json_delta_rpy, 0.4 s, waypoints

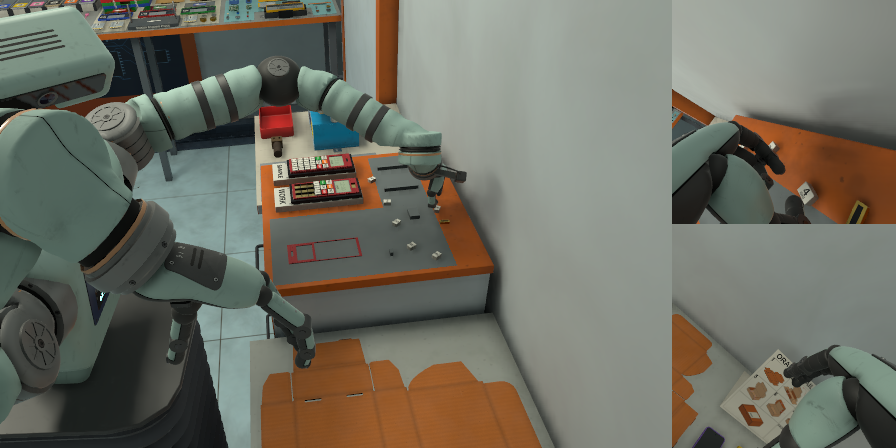R 364 -376 1307, 0 0 -100, 100 0 0, 81, tips 13 -10 103, 18 89 104, 3 90 105. L 654 331 944, 4 -2 -100, -36 -93 1, 14, tips 14 -21 91, 14 -57 91, 6 -36 62. Base. Camera 447 -695 1666, 0 80 -60, 100 -2 -4

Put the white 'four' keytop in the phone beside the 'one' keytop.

{"right": {"position": {"x": -0.4, "y": 0.2, "z": 0.1}}, "left": {"position": {"x": 0.6, "y": -1.9, "z": -20.2}, "rotation": {"roll": 0.0, "pitch": -0.3, "yaw": 0.0}, "grip": 0.18, "thumb": {"thumb_x": 0.1, "thumb_y": 0.5, "thumb_z": -0.2}, "index": {"index_x": -0.1, "index_y": 0.1, "index_z": 0.0}, "middle": {"middle_x": 0.0, "middle_y": 0.0, "middle_z": 0.1}}, "base": {"forward": 0.0, "left": -0.2, "turn_left": 0.0}}
